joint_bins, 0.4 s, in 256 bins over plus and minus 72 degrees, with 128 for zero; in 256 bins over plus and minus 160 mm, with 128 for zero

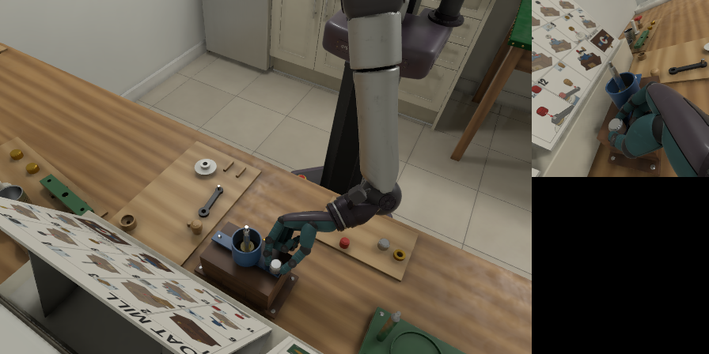R joints -12 76 18 81 66 -71 40, 688 93 101, 87 -1 -50, -1 -100 0, 8, tips 15 30 124, 16 63 125, 6 44 71, -10 40 63, -21 39 57. Torso joints 798. Base. Camera 1005 241 730, -58 -33 -74, -52 85 3

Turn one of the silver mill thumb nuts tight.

122 139 135 98 154 107 116 0 128 127 129 128 129 129 128 128 125 128 128 125 128 128 126 128 128 128 128
